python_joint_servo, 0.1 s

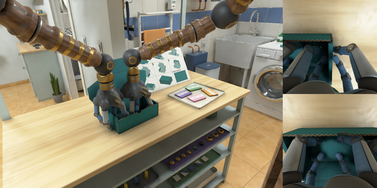R joints 33 53 -108 83 54 -71 15, 609 -76 881, 0 0 -100, 68 74 0, 69, tips 0 -44 179, 44 0 179, 0 44 179, -44 0 179. L joints 22 69 -125 83 69 -55 33, 602 59 885, 0 0 -100, -74 67 0, 27, tips 0 26 177, 22 -2 175, 2 -21 175, -21 4 175. Torso joints 623. Base. Camera -68 329 1377, 75 -49 -44, -57 -82 -4
right.servo_j([0.576, 0.930, -1.888, 1.442, 0.934, -1.236, 0.254])
right.gripper.move(0.069)
right.move_thumb(0.000, -0.044, 0.179)
right.move_index(0.044, 0.000, 0.179)
right.move_middle(0.000, 0.044, 0.179)
right.move_ring(-0.044, 0.000, 0.179)
left.servo_j([0.389, 1.208, -2.187, 1.456, 1.201, -0.955, 0.571])
left.gripper.move(0.027)
left.move_thumb(0.000, 0.026, 0.177)
left.move_index(0.022, -0.002, 0.175)
left.move_middle(0.002, -0.021, 0.175)
left.move_ring(-0.021, 0.004, 0.175)
torso.move(0.623)
base.move(0.000, 0.000, 0.000)

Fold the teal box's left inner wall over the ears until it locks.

right.servo_j([0.574, 0.924, -1.893, 1.431, 0.928, -1.225, 0.251])
right.gripper.move(0.070)
right.move_index(0.048, 0.000, 0.181)
right.move_middle(0.000, 0.045, 0.179)
right.move_ring(-0.047, 0.001, 0.180)
left.servo_j([0.389, 1.208, -2.187, 1.454, 1.203, -0.955, 0.568])
left.gripper.move(0.053)
left.move_thumb(0.000, 0.037, 0.179)
left.move_index(0.036, 0.000, 0.178)
left.move_middle(0.001, -0.036, 0.178)
left.move_ring(-0.036, 0.001, 0.178)
